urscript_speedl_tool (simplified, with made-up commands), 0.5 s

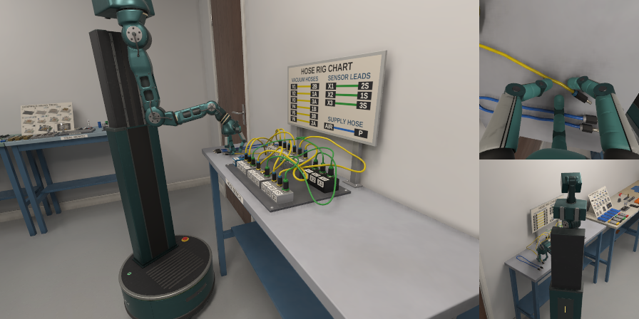R -39 327 1207, 14 99 5, -98 14 14, 28, tips 0 -21 152, 21 12 152, -18 10 152. Base. Camera 1230, -2 30 95, 100 6 0

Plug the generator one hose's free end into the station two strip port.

speedl(in_tool([-0.002, -0.005, -0.025, -0.26, 0.23, 0.26]), a=5)
rq_move(210)
set_thumb([0.000, 0.000, 0.000])
set_index([-0.006, -0.002, 0.000])
set_middle([0.000, 0.000, 0.000])
set_base([0.000, 0.000, 0.000])
